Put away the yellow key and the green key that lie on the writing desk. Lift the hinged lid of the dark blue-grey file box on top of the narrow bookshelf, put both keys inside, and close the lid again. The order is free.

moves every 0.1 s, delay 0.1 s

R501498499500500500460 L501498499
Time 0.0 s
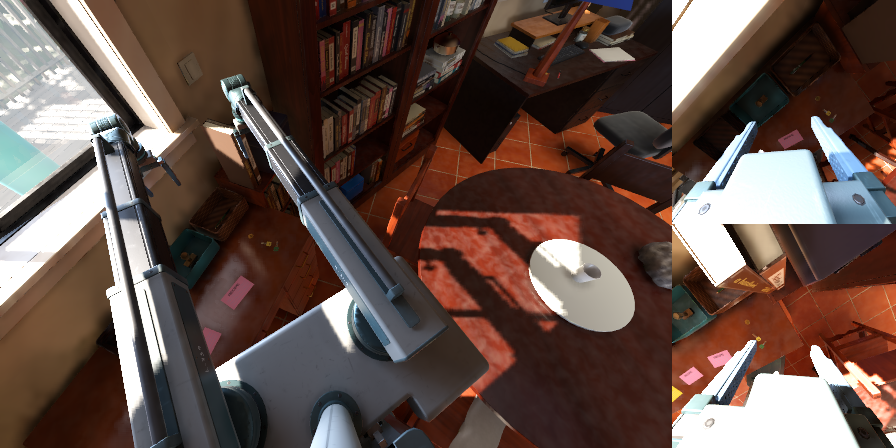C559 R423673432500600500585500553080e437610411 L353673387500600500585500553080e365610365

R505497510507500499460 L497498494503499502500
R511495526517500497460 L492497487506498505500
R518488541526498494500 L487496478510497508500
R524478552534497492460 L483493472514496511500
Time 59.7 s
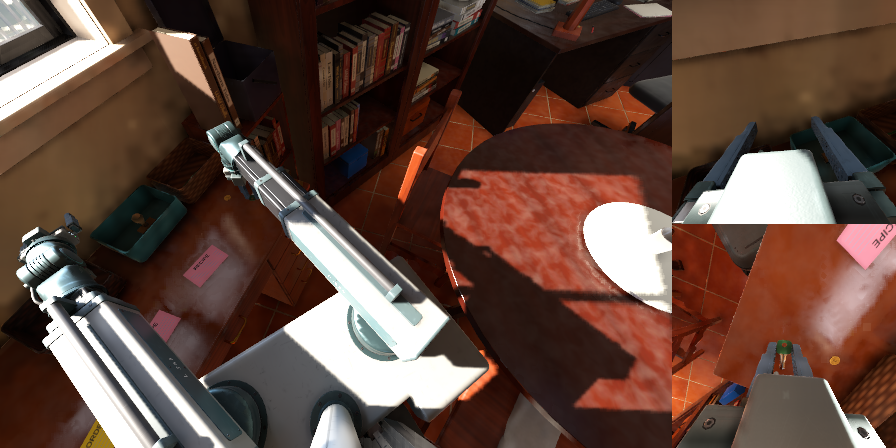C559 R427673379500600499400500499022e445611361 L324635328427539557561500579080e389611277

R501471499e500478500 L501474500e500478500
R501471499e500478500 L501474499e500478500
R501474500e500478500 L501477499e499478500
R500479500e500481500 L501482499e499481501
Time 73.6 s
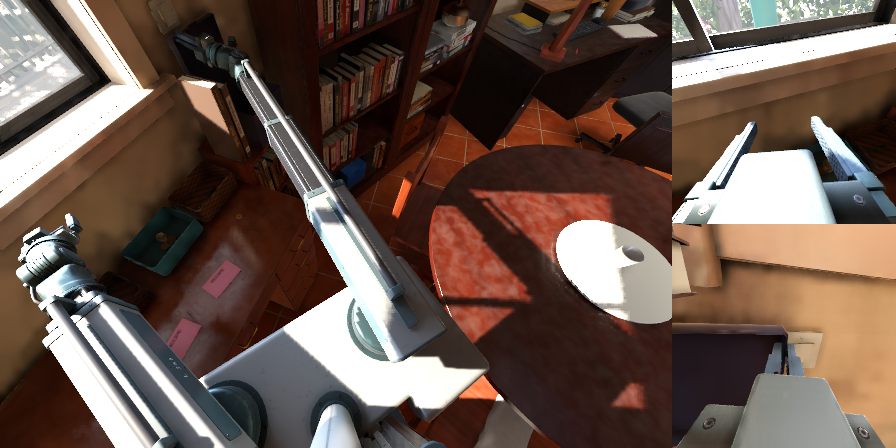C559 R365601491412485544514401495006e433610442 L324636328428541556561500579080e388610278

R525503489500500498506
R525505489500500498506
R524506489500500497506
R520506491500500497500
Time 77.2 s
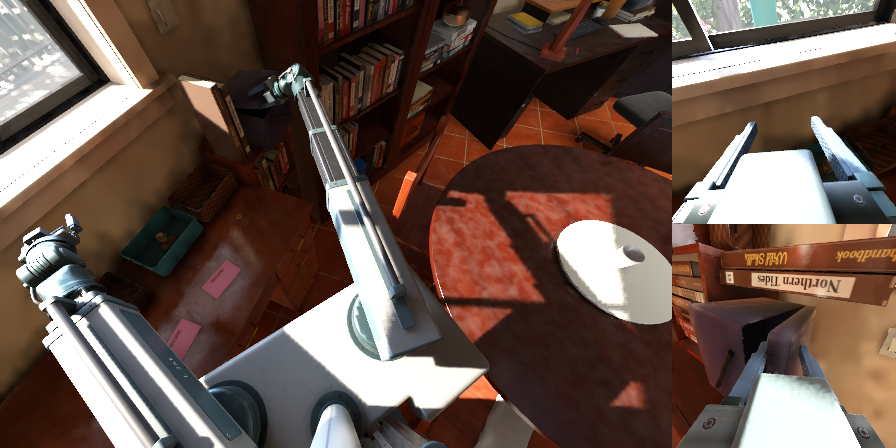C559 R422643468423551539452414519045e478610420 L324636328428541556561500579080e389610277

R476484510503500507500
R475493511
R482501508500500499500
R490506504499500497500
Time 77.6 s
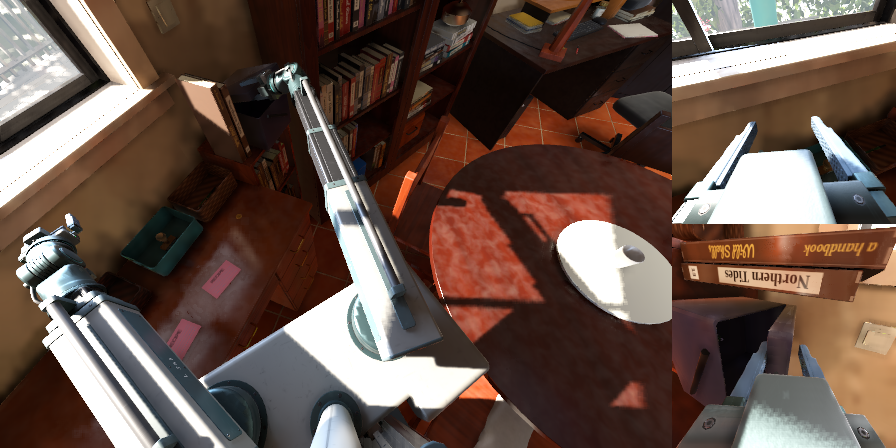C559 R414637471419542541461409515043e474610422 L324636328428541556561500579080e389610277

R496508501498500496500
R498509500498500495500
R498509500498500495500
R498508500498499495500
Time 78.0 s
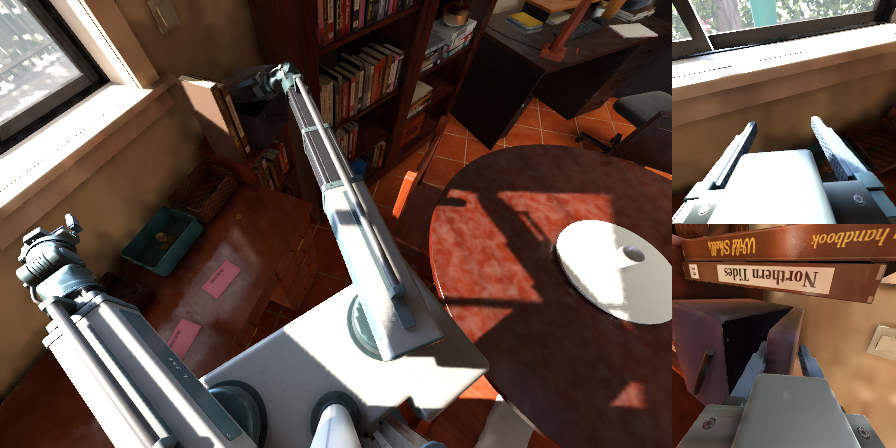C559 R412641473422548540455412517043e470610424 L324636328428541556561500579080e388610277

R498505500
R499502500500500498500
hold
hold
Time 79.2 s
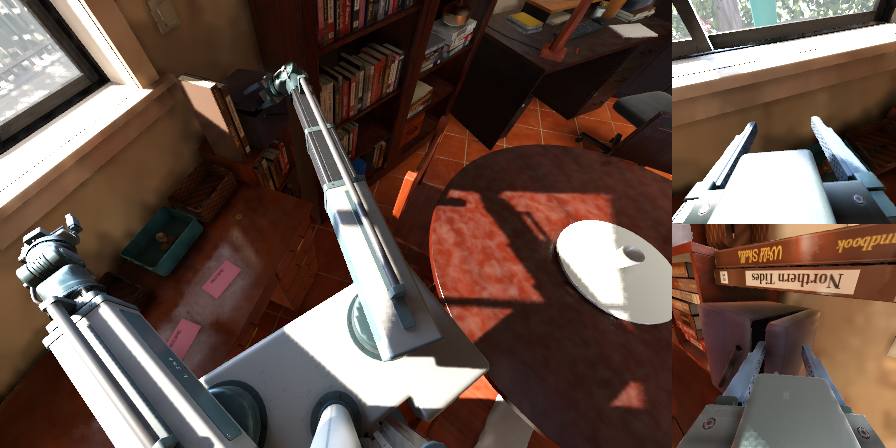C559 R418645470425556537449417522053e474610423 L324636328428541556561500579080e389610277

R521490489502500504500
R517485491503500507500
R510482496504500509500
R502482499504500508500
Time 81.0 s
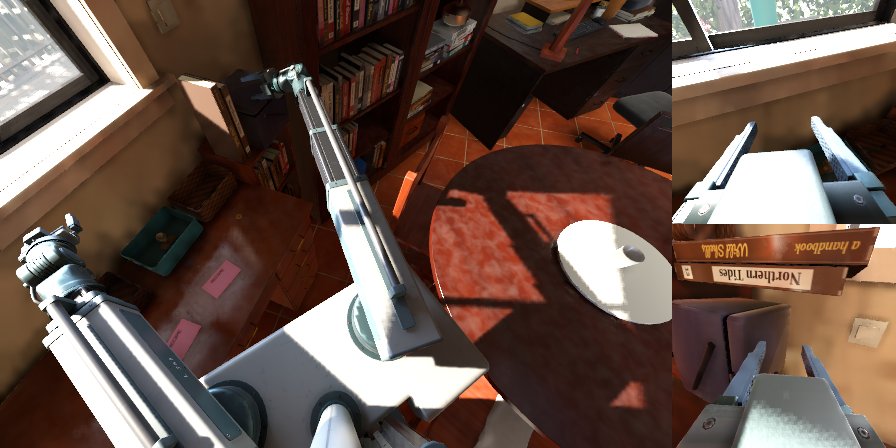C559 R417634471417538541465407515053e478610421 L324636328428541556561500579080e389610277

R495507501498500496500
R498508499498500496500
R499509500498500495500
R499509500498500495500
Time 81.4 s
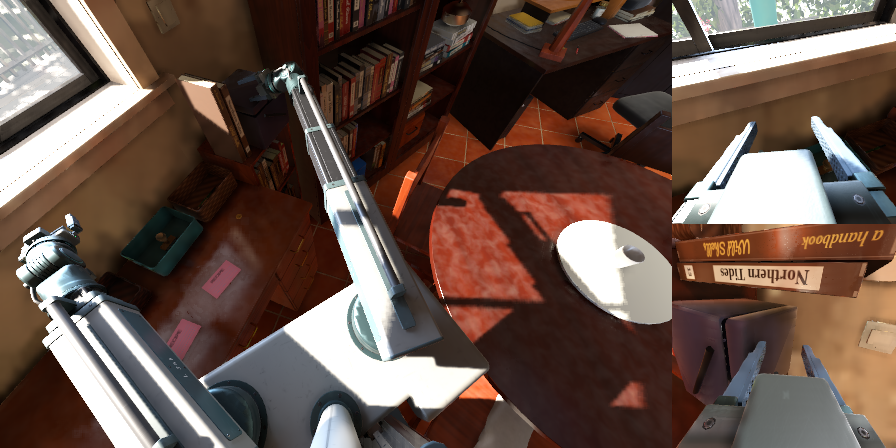C559 R414637472419543540461410517053e473610423 L324636328428541556561500579080e389610277

R498509501498500495500
R497509501498500496500
R497507501498500497500
R497505501
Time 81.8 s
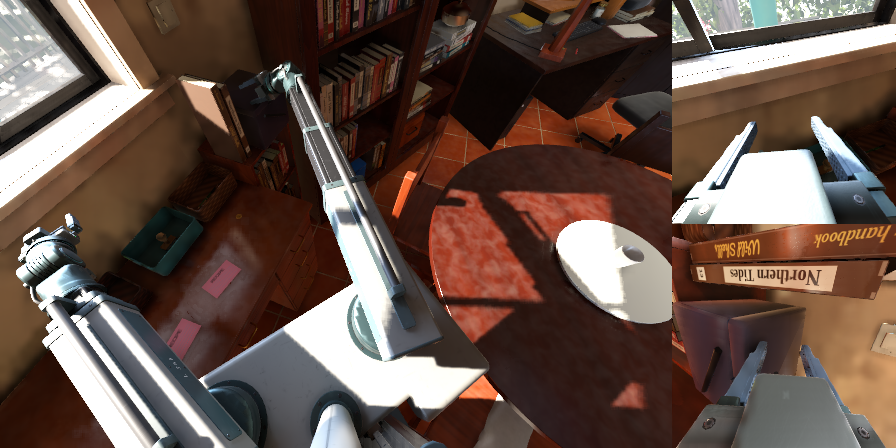C559 R413641473422549539455413520049e471610426 L324636328428541556561500579080e388610278

hold
hold
R499497501501499502500
R502491500503499505532
R510486496503499507500
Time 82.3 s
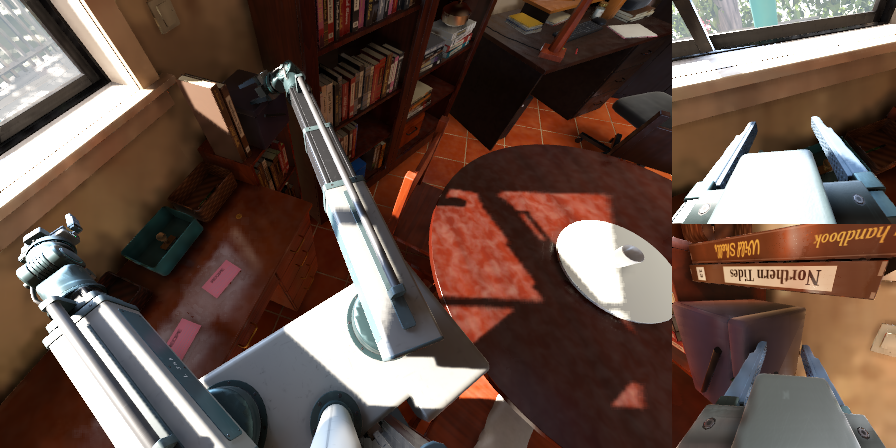C559 R414640473421548539456412519052e471610425 L324636328428541556561500579080e388610277

R520483490504500507500
R531486484503500505500
R538491480
R544499479500500500500
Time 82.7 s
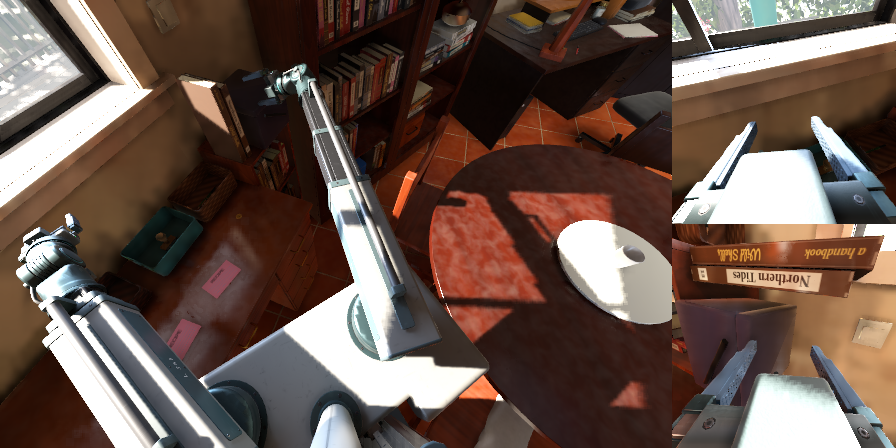C559 R423636468418540541463408516080e480610420 L324636328428541556561500579080e389610277

R546505478499500497500
R540507480498500496500
R530506485498500497500
R515503492
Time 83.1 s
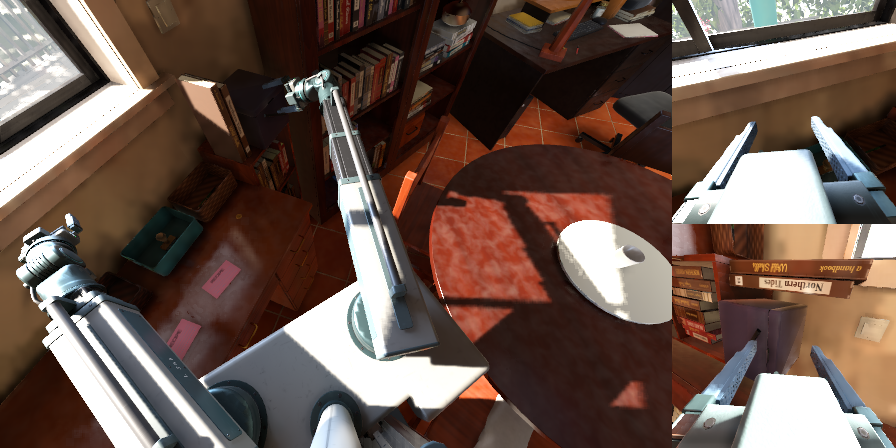C559 R441638460419544540460410517080e495610411 L324636328428541556561500579080e388610277

R505501497
hold
hold
hold
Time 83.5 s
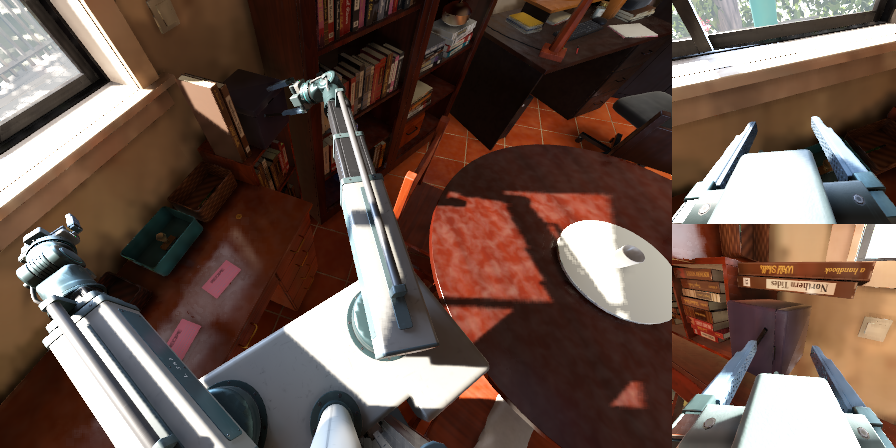C559 R443639459420545540459411518080e499610410 L324636328428541556561500579080e388610277

hold
hold
hold
hold
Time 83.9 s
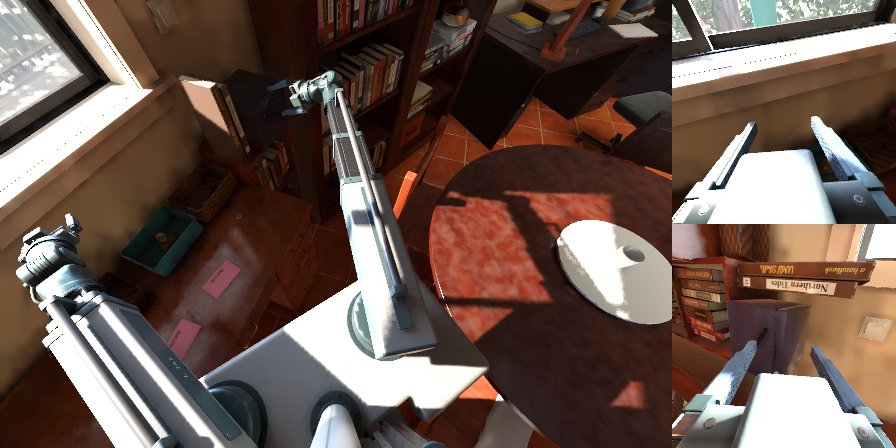C559 R443639459420545540459411518080e499610410 L324636328428541556561500579080e388610277

hold
hold
hold
hold
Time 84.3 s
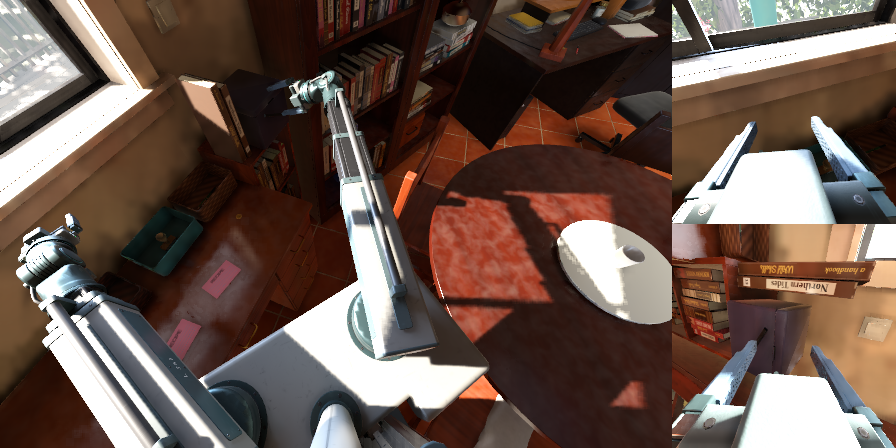C559 R443639459420545540459411518080e499610410 L324636328428541556561500579080e388610277

done
